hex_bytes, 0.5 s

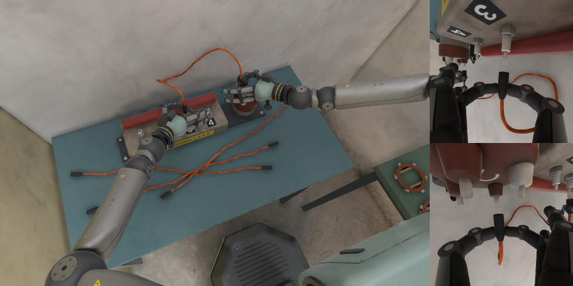R 123 749 579, -79 35 51, -55 -2 -83, 10, tips 0 -17 128, 23 77 145, 0 11 130, -23 77 145. L -59 768 476, 37 36 86, -92 1 39, 10, tips 0 17 128, 23 -78 145, 0 -11 130, -23 -78 145. Base. Camera 927, 5 91 41, 100 -5 0

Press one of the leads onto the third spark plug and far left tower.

86C7FE80E80B7947DFFFF80080E8008008008008007F27FF8008008008937FD830800800800FFF8007E67F380080080080081B7F3800800800800800800
